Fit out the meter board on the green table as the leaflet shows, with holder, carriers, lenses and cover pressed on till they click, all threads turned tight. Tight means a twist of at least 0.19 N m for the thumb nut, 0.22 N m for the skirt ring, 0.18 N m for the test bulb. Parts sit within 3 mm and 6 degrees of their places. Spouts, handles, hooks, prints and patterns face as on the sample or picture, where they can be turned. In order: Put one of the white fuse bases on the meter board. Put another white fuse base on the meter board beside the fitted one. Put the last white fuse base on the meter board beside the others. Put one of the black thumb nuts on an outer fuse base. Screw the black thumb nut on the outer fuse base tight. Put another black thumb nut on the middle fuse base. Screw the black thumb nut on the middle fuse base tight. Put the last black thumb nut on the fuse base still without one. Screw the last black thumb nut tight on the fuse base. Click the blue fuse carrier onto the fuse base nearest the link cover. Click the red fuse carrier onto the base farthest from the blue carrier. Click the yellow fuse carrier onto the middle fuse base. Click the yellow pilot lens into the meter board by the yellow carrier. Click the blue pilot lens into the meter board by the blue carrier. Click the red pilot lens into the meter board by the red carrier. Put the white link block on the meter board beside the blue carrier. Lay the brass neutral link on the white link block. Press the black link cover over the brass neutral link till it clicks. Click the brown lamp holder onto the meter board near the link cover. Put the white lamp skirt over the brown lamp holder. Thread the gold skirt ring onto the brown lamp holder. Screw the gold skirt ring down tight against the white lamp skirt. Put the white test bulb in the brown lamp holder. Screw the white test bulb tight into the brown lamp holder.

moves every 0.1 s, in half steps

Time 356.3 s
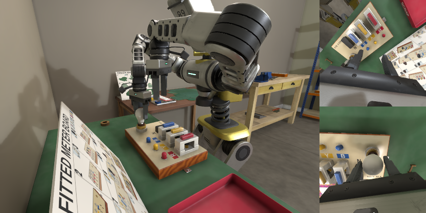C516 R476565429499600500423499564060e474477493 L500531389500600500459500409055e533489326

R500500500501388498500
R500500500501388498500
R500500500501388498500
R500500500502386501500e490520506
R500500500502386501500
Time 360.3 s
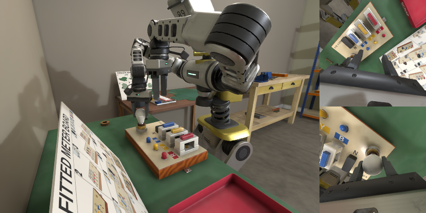C516 R476566429500600500406500533051e472480494 L500531389500600500459500409055e533489326

R500502500501606503500
R500502500501608503500
R500502500501608503500
R500502500501606503500e523466479
R500502500501606503500
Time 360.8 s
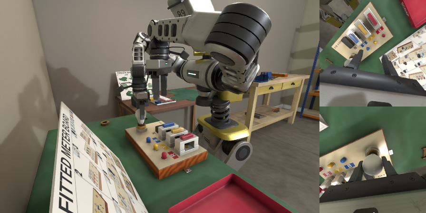C516 R476566429500600499475501597051e476473491 L500531389500600500459500409055e533489326

R500502500502606501500
R500502500502608501500
R500502500500608500500
R500502500500606500500
R500502500500606500500
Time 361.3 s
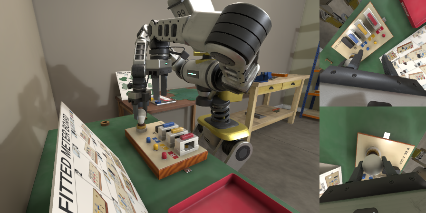C516 R475566429499600499566501575051e483465485 L500531389500600500459500409055e533489326

R500502500500606500500
R500502500500606500500
R500502500500600500500
R500502500500564500500
R500502500500524500500
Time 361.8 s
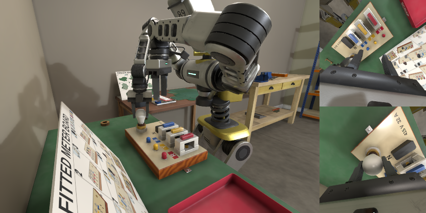C516 R475566429498600500600502500051e491459477 L500531389500600500459500409055e533489326

hold
hold
R500502500501498498510
R500502500501498498509
hold
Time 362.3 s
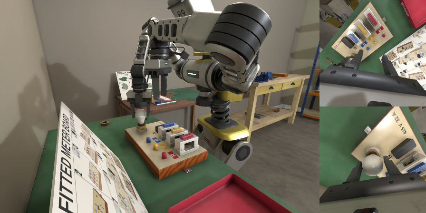C516 R475566429499600500600501498060e491459477 L500531389500600500459500409055e533489326

hold
R500498500500478500500
R500500500500436500500
R500500500500406500500
R500500500502398501500
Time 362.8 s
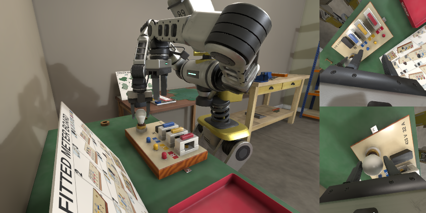C516 R476566429499600500593501537060e487462481 L500531389500600500459500409055e533489326

R500500500502396501500
R500500500501396498500
R500500500501396498500
R500500500500396500500
R500500500500396500500
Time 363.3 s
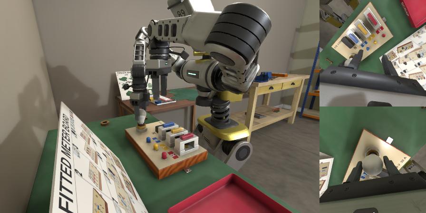C516 R476566429499600500524500597060e479469488 L500531389500600500459500409055e533489326

R500500500502396501500
R500500500502396501500
R500500500501396498500e483524514
R500500500501398498500
R500500500500396500500
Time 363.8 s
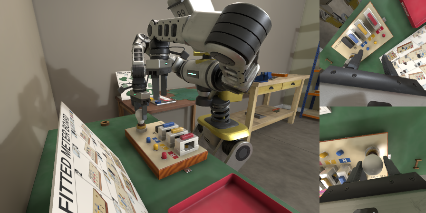C516 R476566429499600500435499576060e474476492 L500531389500600500459500409055e533489326

R500500500500396500500
R500500500502396501500
R500500500503396499500
R500500500501396498500e492518507
R498500499501396498500
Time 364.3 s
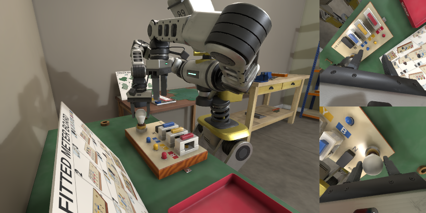C516 R476566429499600501400499491060e470483495 L500531389500600500459500409055e533489326

R500500500500396500500
R500500500500396500500
R500500500500396500500
R500500500502418501500e496510500
R500500500502460501500
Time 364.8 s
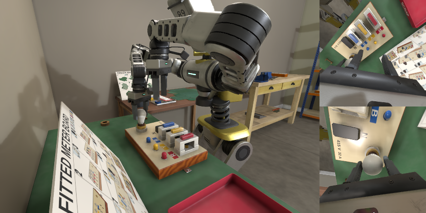C516 R475566429499600500445500417060e468488497 L500531389500600500459500409055e533489326

hold
R500502500501500498500
R500502500501500498487
hold
hold
hold
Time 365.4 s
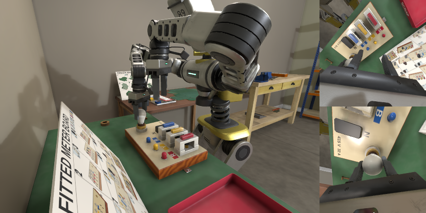C516 R475566429499600501449500414051e468488497 L500531389500600500459500409055e533489326

R500500500500522500495
R500500500497564501500
R500500500497594501500
R501500498499602502500e510476494
R501500498499604502500
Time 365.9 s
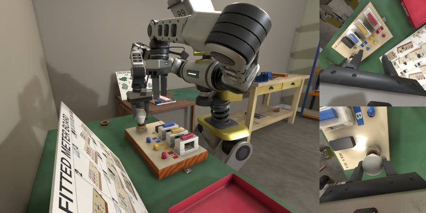C516 R476566429499600501410500456051e469485496 L500531389500600500459500409055e533489326

R501500498499606502500
R500500500499604502500e511476492
R500500500499604502500
R500500500499604502500
R500500500499604502500e516472488
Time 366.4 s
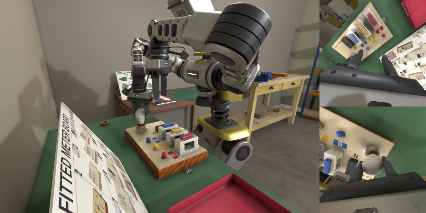C516 R476566429500600500412499548051e472480494 L500531389500600500459500409055e533489326

R500500500499604502500
R500500500499606502500
R500500500499606502500
R500500500499604502500
R500500500500606500500e524468477
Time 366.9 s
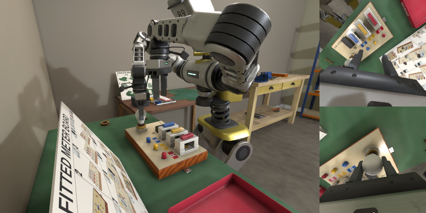C516 R476566429499600500489500599051e476473490 L500531389500600500459500409055e533489326

R500502500500608500500
R500502500499608502500
R500504500499606502500
R500504500500594500500
R500504500500578500500
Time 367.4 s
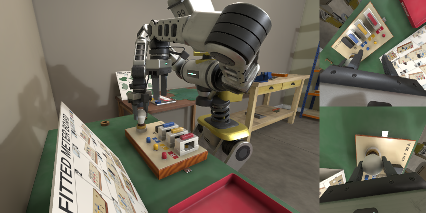C516 R476566429499600500573501569051e483465484 L500531389500600500459500409055e533489326

R500506500500554500500
R500506500500528500500
hold
hold
R502504501500504500510
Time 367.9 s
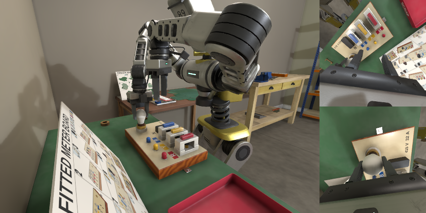C516 R475566429499600500587501550051e485463482 L500531389500600500459500409055e533489326

R502502501
hold
hold
hold
hold
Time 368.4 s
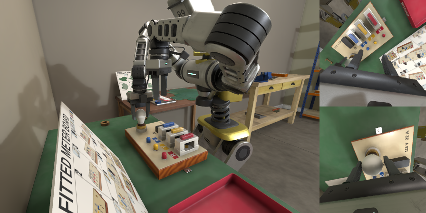C516 R476567429499600500588501548061e485463482 L500531389500600500459500409055e533489326

R500480500
R500458500
R500438500
R500426504
R501418523
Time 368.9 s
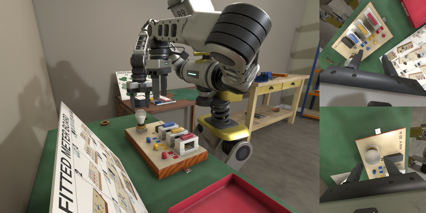C516 R476553430499600500588501548061e489459488 L500531389500600500459500409055e533489326

R504418550
R510438577e514496606
R510462590e498520620
R506482576e497526597
R504490550e499522564
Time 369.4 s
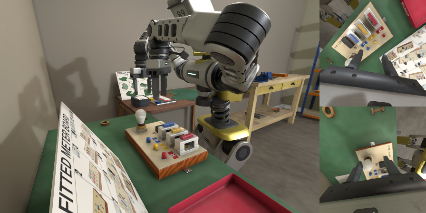C516 R478540449499600500587501548061e492459513 L500531389500600500459500409055e533489326

R504496523
R501500507
hold
hold
hold
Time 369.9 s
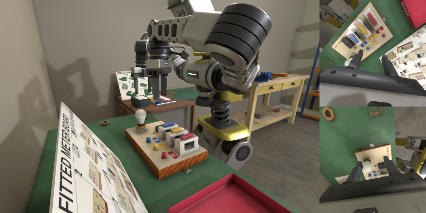C516 R478540451499600500587501549061e492461517 L500531389500600500459500409055e533489326

hold
hold
hold
hold
hold
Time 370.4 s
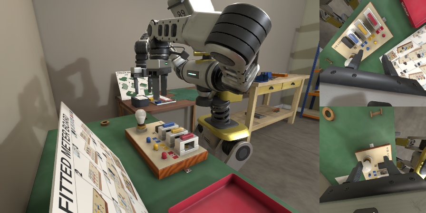C516 R478540451499600500587501548061e492461517 L500531389500600500459500409055e533489326

done
